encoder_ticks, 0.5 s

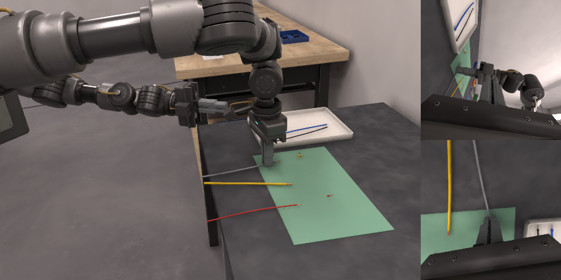R joints 103 57 -126 85 -65 9 -25, 511 -514 14, 0 0 -100, 60 80 0, 3. L joints 53 -19 -79 56 0 3 -42, 525 -377 123, 26 -97 0, 0 0 100, 2. Torso joints 674. Camera -179 -920 494, 68 57 -46, 61 -79 -8
3215,2691,613,3018,1307,2147,1766,3,2653,1837,1149,2689,2045,2087,1575,2,674

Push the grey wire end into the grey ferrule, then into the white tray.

3245,2695,623,3021,1271,2164,1783,0,2653,1838,1149,2690,2045,2087,1574,0,674
